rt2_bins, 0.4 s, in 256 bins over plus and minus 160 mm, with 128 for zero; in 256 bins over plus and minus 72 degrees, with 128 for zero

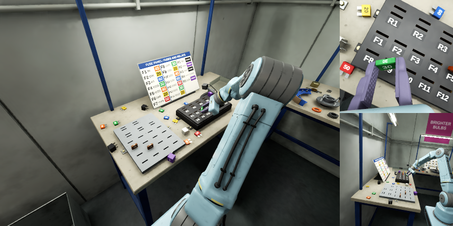R 393 -409 99, 61 25 -75, 58 -79 21, 28. Base. Head -38 38. Camera 8 131 562, 61 -49 -62, -62 -78 0

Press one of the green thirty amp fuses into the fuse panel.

0 125 41 127 156 107 90 255 128 128 128 128 128
